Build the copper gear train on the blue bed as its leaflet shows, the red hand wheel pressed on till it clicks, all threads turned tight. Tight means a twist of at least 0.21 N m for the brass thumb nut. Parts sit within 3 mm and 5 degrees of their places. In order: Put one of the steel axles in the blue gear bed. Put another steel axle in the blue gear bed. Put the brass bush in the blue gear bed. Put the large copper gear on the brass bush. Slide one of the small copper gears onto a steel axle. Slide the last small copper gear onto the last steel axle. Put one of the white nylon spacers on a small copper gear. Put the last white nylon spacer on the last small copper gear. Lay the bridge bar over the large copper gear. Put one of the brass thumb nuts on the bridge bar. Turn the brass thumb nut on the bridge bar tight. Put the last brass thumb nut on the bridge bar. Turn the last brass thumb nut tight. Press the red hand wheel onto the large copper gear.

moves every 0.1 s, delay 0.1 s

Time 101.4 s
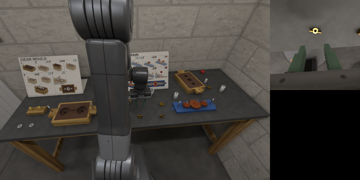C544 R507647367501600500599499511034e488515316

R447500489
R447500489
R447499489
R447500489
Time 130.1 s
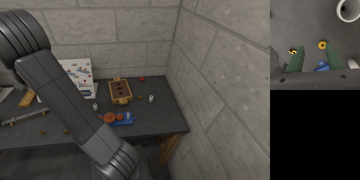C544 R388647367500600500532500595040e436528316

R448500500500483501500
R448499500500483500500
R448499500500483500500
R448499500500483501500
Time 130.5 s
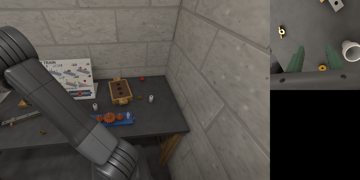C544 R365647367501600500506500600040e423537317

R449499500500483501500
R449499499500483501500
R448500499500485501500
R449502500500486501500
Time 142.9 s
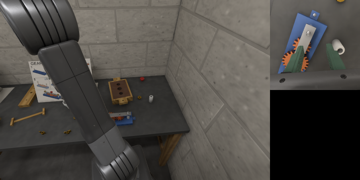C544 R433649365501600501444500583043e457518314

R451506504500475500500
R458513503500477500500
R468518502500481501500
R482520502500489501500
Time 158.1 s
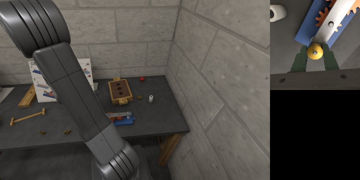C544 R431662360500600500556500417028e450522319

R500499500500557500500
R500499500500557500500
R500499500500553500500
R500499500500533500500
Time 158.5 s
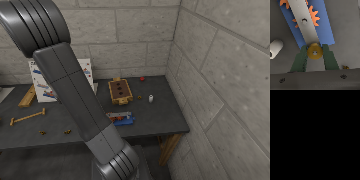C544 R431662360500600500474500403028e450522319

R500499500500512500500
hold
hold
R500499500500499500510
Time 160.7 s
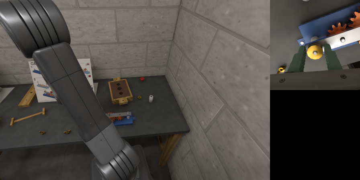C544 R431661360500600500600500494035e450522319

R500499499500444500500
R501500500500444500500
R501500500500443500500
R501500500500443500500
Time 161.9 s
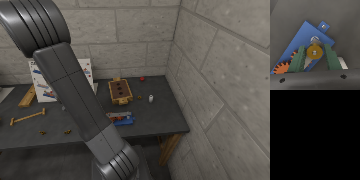C544 R431662360500600500421500561035e450522319

R500499499500498500500
R500499500500504500500
R500499500500524500500
R500499500500546500500
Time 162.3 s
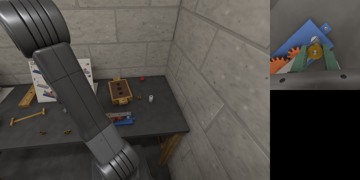C544 R431661360500600500415500553028e450522319

R500499500500555500500
R500499500500556500500
R500499500500557500500
R500499500500557500500
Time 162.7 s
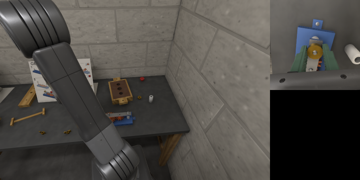C544 R431661360500600500476500597028e450522319

R500499499500557500500
R500499499500557500500
R500499499500557500500
R500499500500557500500
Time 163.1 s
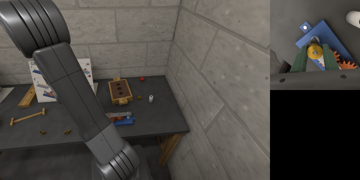C544 R431662360500600500558500582028e450522319

R500499500500557500500
R500499499501557500500
R500499499501557500500
R500499499500556500500
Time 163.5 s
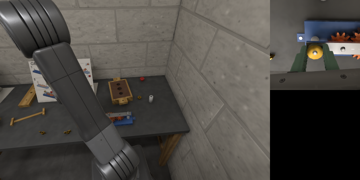C544 R431662360500600500600500509028e450522319

R500499499500556500500
R500499499500557500500
R500499499500557500500
R500499499500557500500
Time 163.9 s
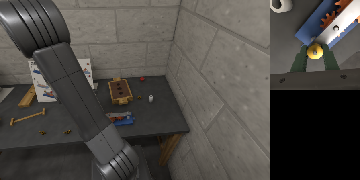C544 R431662360500600500573500431028e450522319

R500499500500557500500
R500499500500557500500
R500499500500557500500
R500499499500553500500
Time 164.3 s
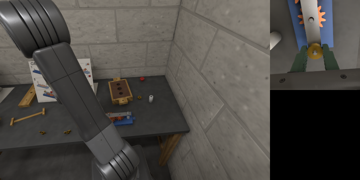C544 R431662360500600500495500400028e450522319

R500498499500533500500
R500498500500512500500
hold
hold
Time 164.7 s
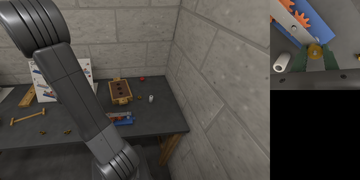C544 R431662360500600500447500415028e450522319

R500498500500499500510
R500498500500499500507
hold
hold
R501500499500496500500
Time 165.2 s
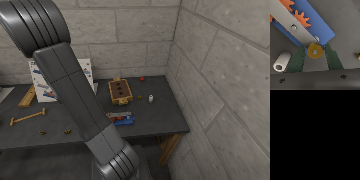C544 R431661360500600500447500415038e450522319

R501500499500476500500
R501500499500455500500
R501499499500445500500
R501499499500443500500
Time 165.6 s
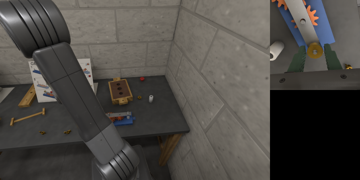C544 R431661360500600500490500401035e450522319

R501499500500443500500
R501500500500444500500
R501500500500444500500
R500500499500443500500
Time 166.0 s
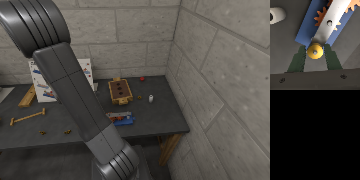C544 R431661360500600500568500427035e450522319

R500499499500443500500
R501499499500443500500
R501500500500443500500
R501500500500443500500
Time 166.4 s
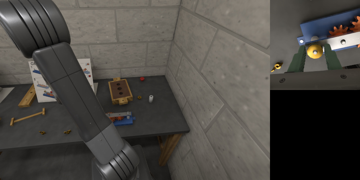C544 R431661360500600500600500504035e450522318

R500499500500444500500
R500499500500444500500
R501500499500443500500
R501500499500443500500
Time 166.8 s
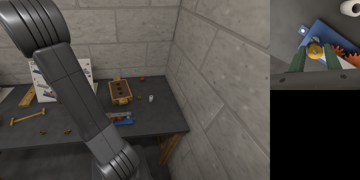C544 R431661360500600500562500578035e450522319

R501499500500443500500
R501499500500443500500
R501499499500443500500
R500500499500444500500
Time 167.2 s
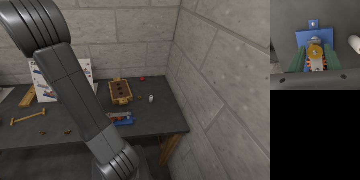C544 R431661360500600500481500598035e450522319

R500500500500444500500
R501500500500447500465
R501499499501467500500
R501499499501488500500
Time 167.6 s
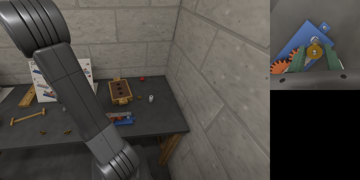C544 R431662360500600500417500556035e450522319

R501499500500498500500
hold
hold
R501500500500504500500
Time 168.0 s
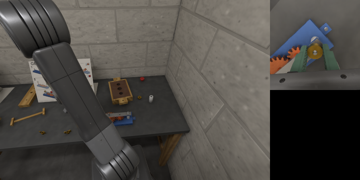C544 R431661360500600500415500552028e450522319

R501500500500524500500
R501500500500546500500
R501500500500555500500
R501500500500556500500
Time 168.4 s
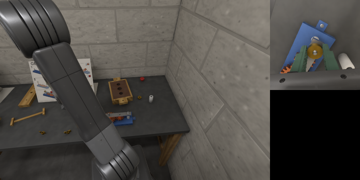C544 R431661360500600500447500585028e450522319

R501500500500557500500
R501500500500557500500
R501500500500557500500
R501499499500557500500
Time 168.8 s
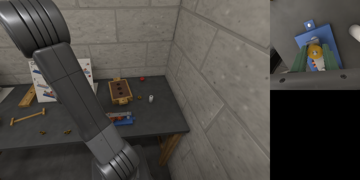C544 R431661360500600500519500598028e450522319

R501499499500557500500
R501499499500557500500
R501499499500557500500
R501499499500556500500
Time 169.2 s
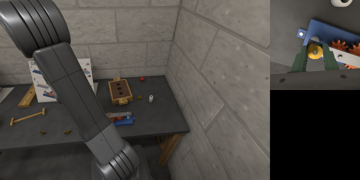C545 R431661360500600500592500540028e450522319

R501499499500556500500
R500499499500557500500
R500499499500557500500
R500499499500557500500
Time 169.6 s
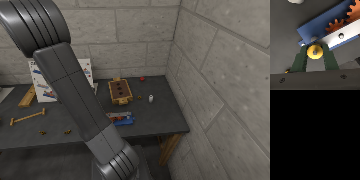C544 R431662360500600500595500468028e450522319

R500499499500557500500
R500499499500557500500
R500499499500557500500
R500499499500557500500
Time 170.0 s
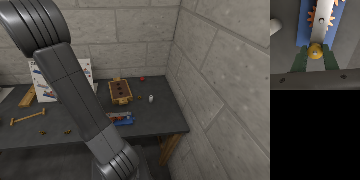C544 R432662360500600500527500404028e450522319

R500499499500557500500
R500499500500553500500
R500499500500533500500
hold
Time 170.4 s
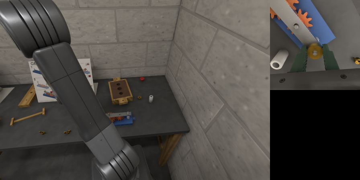C544 R432662360500600500451500413028e450522319

hold
R500499500500500500500
hold
R500499500500500500510
R500499500500500500507
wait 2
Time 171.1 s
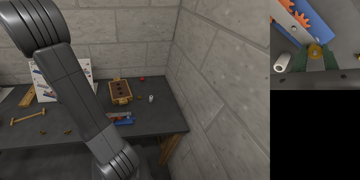C544 R432662360500600500447500415028e450522319

R500499499500495500500
R501499499500475500500
R501500499500454500500
R501500500500444500500
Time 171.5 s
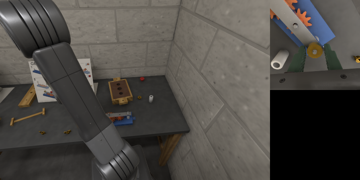C544 R431661360500600500461500408035e450522319

R501500500500441500500
R501499499500441500500
R501499499500441500500
R500499500500441500500
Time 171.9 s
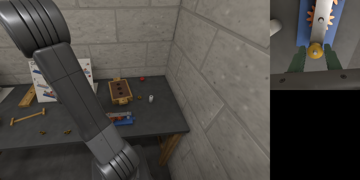C544 R431661360500600500545500411035e450522319

R500500500500442500500
R501500499500442500500
R501500499500441500500
R501499500500441500500
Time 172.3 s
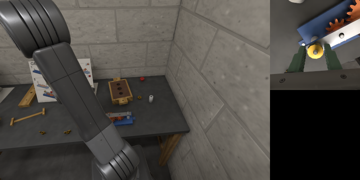C544 R431661360500600500598500478035e450522319

R501499500500441500500
R501499499500441500500
R500500499500442500500
R500500500500442500500
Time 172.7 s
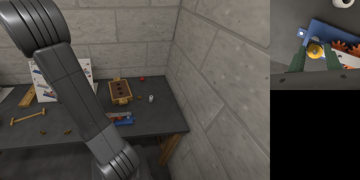C544 R431661360500600500578500562035e451522319

R501500500500441500500
R501499499500441500500
R501499499500441500500
R501499500500441500500
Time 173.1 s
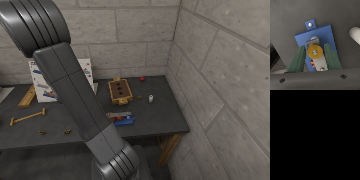C544 R431661360500600500502500600035e450522319

R501500500500442500500
R500500499500442500500
R500500499500441500500
R501499500500441501500
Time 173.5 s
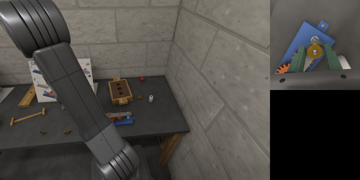C544 R431661360500600500424501565035e450522319

R501499500500441501500
R501499500500441500500
R501500499500446500465
R500500499500466500500
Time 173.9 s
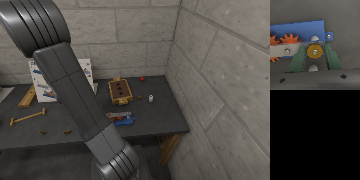C544 R431661360500600500402500481035e450522319

hold
hold
hold
hold
hold
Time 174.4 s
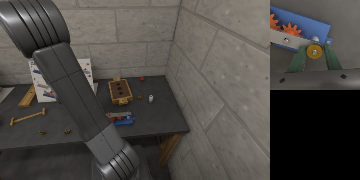C544 R431661360500600500412500453035e450522319

hold
hold
hold
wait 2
R500499499500523501500
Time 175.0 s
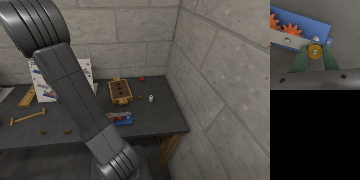C544 R431661360500600500412500453028e450522319

R500499499500546501500
R500499499501554500500
R500499499501555500500
R500499499500556500500
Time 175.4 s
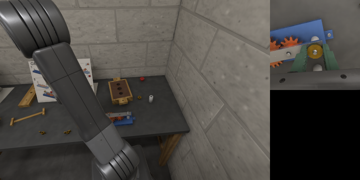C545 R431662360500600500401500516028e450522319

R500499499500556501500
R500499499500555501500
R500499499500555500500
R500499499500556500500
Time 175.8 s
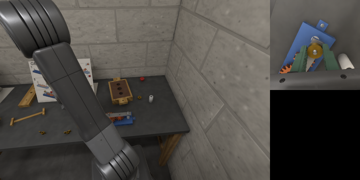C545 R432662360500600500445500584028e450522319

R500499499501556500500
R500499499501555500500
R500499500501555500500
R500499500501556500500
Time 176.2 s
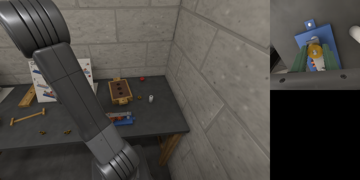C545 R431662360500600500525500597028e450522319

R500499500501556500500
R500499500501555500500
R500499500501555500500
R500499500501555500500
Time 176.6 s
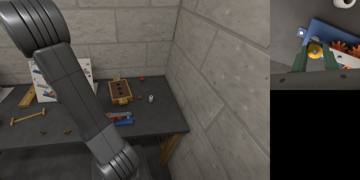C544 R431662360500600500589500546028e450522319

R500499500501555500500
R500499500501555500500
R500499500500555500500
R500498500500556500500
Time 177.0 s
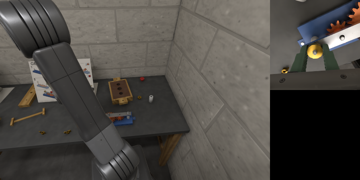C544 R431662360500600500594500465028e450522319

R500498500500556500500
R500498500500555500500
R500498500500555500500
R500498500500555500500
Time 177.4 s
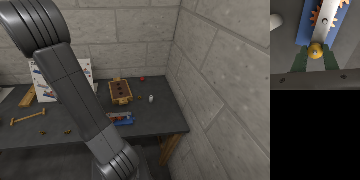C544 R431662360500600500537500407028e450522319

R500498500500552500500
R501498500500534500500
hold
hold
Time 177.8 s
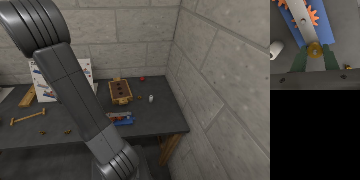C544 R431662360500600500480500402029e450522319

hold
R501499499500502500514
hold
hold
hold
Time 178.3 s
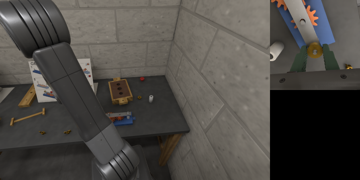C544 R431662360500600500479500402029e450522319

hold
hold
hold
hold
R502489501
